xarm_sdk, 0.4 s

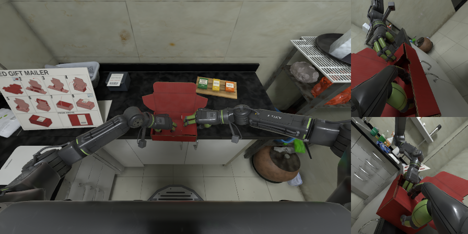R 428 -84 858, 18 46 -87, 2 88 47, 55, tips 15 16 125, 23 87 126, 6 84 125, -10 40 64, -21 39 57. L 429 50 812, 25 -1 -97, -14 99 -5, 42, tips 15 -19 124, 24 -75 126, 6 -75 125, -10 -40 66, -21 -39 59. Base. Head 0 55. Camera 91 0 1412, 57 0 -82, 0 -100 0
right.set_servo_cartesian([427.7, -83.9, 858.0, 151.8, 8.6, 173.9])
right.set_gripper_position(483)
right.move_thumb(15.3, 15.8, 124.6)
right.move_index(23.1, 86.7, 125.8)
right.move_middle(5.9, 84.0, 124.7)
right.move_ring(-10.0, 39.9, 63.6)
right.move_little(-21.0, 39.2, 57.4)
left.set_servo_cartesian([428.9, 50.3, 812.0, -177.3, 14.5, -171.5])
left.set_gripper_position(368)
left.move_thumb(15.2, -18.7, 124.0)
left.move_index(23.7, -75.2, 125.5)
left.move_middle(6.4, -75.3, 125.3)
left.move_ring(-9.8, -40.2, 66.0)
left.move_little(-21.1, -39.1, 59.1)
base.move(0.0, 0.0, 0.0)
head.move(0.1, 55.0)

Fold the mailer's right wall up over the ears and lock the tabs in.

right.set_servo_cartesian([428.0, -82.1, 847.9, 163.5, 9.3, 175.6])
right.set_gripper_position(443)
right.move_thumb(15.2, 16.3, 124.0)
right.move_index(23.3, 83.3, 124.8)
right.move_middle(5.8, 81.7, 124.4)
right.move_ring(-10.0, 39.9, 60.6)
right.move_little(-20.7, 40.2, 53.7)
left.set_servo_cartesian([427.6, 50.6, 800.3, -176.5, 14.0, -171.5])
left.set_gripper_position(238)
left.move_thumb(19.2, -22.7, 125.0)
left.move_index(23.6, -75.0, 125.5)
left.move_ring(-9.8, -40.2, 65.6)
left.move_little(-21.1, -39.1, 59.0)
base.move(0.1, -0.1, 0.0)
